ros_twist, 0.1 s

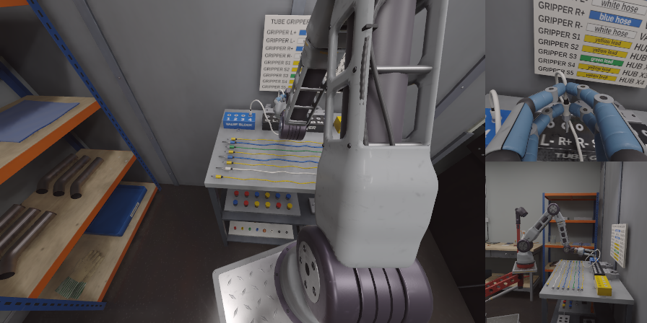R 885 -217 153, 91 -39 -12, -36 -92 17, 0, tips 18 -7 146, 18 6 147, -18 11 146, -18 -11 145. Camera 287 166 500, 64 -20 -74, -30 -95 0

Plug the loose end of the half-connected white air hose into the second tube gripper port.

twist: {linear: {x: 0.077, y: 0.026, z: -0.026}, angular: {x: 0.26, y: -0.50, z: 0.07}}
gripper: {position: 0.000}
thumb: {thumb_x: 0.000, thumb_y: 0.000, thumb_z: 0.000}
index: {index_x: 0.000, index_y: 0.000, index_z: 0.000}
middle: {middle_x: 0.000, middle_y: 0.000, middle_z: 0.000}
ring: {ring_x: 0.000, ring_y: 0.000, ring_z: 0.000}
